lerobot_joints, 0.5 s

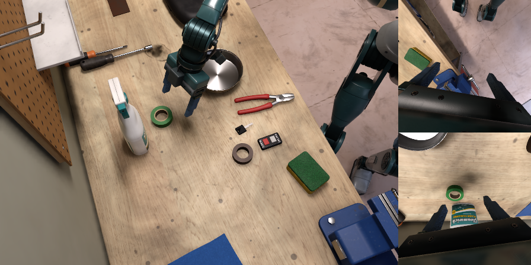R joints -31 106 12 83 -85 52 -152, 470 -598 105, 34 -17 -92, 43 90 -1, 85. L joints 99 12 -85 93 99 -96 82, 416 -18 189, 0 0 -100, 0 100 0, 110. Torso joints 440. Camera 890 -315 934, -39 -21 -90, -42 91 -3
{"right_j1.pos": -31.1, "right_j2.pos": 106.0, "right_j3.pos": 12.2, "right_j4.pos": 83.2, "right_j5.pos": -84.5, "right_j6.pos": 52.1, "right_j7.pos": -152.4, "right_grip.pos": 77, "left_j1.pos": 98.6, "left_j2.pos": 12.0, "left_j3.pos": -85.4, "left_j4.pos": 92.9, "left_j5.pos": 98.8, "left_j6.pos": -95.8, "left_j7.pos": 81.8, "left_grip.pos": 100, "t1.pos": 440.2}

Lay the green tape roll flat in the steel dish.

{"right_j1.pos": -52.8, "right_j2.pos": 110.5, "right_j3.pos": 19.3, "right_j4.pos": 69.7, "right_j5.pos": -75.1, "right_j6.pos": 37.1, "right_j7.pos": -156.1, "right_grip.pos": 77, "left_j1.pos": 98.6, "left_j2.pos": 12.0, "left_j3.pos": -85.4, "left_j4.pos": 93.0, "left_j5.pos": 98.8, "left_j6.pos": -95.9, "left_j7.pos": 81.8, "left_grip.pos": 100, "t1.pos": 440.2}
